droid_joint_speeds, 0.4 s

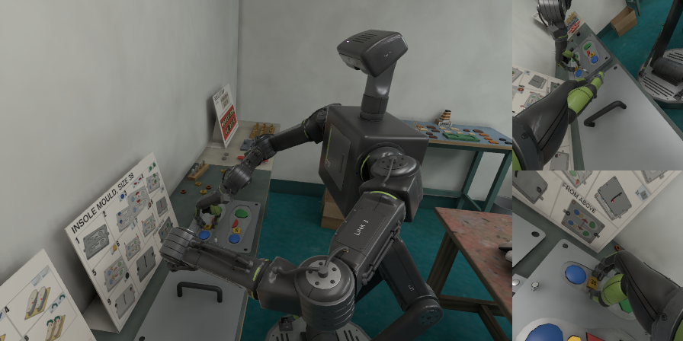R joints 50 36 -74 112 20 -91 85, 468 -132 34, 0 -1 -100, 96 -27 0, 24, tips 15 27 124, 23 67 126, 6 65 126, -10 40 63, -21 39 56. L joints 69 48 -79 85 112 -70 -74, 464 183 82, 0 -1 -100, 21 98 -1, 0, tips 65 -95 79, 23 -80 105, 5 -84 111, -13 -78 106, -31 -68 91. Torso joints 434. Base. Camera 417 799 699, -10 -89 -44, -99 9 5

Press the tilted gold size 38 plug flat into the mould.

[0.02, 0.08, 0.00, 0.37, 0.05, -0.28, 0.11, 0.61, 0.000, -0.010, 0.000, 0.000, 0.011, 0.000, 0.000, 0.015, -0.002, 0.000, 0.000, 0.006, -0.001, 0.000, 0.007, 0.00, 0.00, 0.00, 0.01, 0.00, 0.00, 0.00, 1.00, 0.000, 0.000, 0.000, 0.000, 0.000, 0.000, 0.000, 0.000, 0.000, 0.000, 0.000, 0.000, 0.000, 0.000, 0.000, 0.000, 0.000, 0.000, 0.000]
